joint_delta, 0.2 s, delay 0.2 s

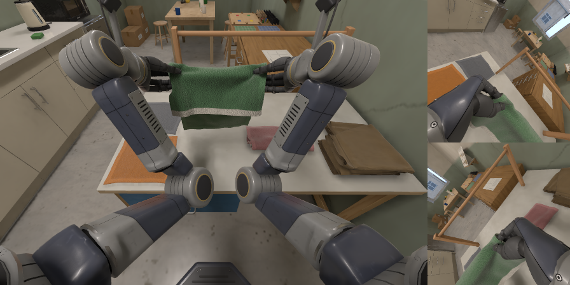R joints -21 63 20 108 -11 -109 77, 579 -128 1198, 60 71 -37, 60 -70 -38, 0, tips 15 43 124, 22 52 126, 2 49 125, -13 47 122, -28 49 109. L joints -32 67 31 107 -21 -105 68, 581 110 1198, 58 -73 -37, -62 -69 38, 0, tips 15 -39 125, 22 -51 126, 8 -51 126, -13 -47 122, -27 -49 109. Torso joints 559. Base. Head 0 48. Camera 117 0 1418, 66 0 -75, 0 -100 0

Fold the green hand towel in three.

R500501500503500497499500t506542473i496472486m503490493r500500500l500500500 L500501499503499497499500t507454472i496526486m497512493r500500500l500500500 B499500500 E500500
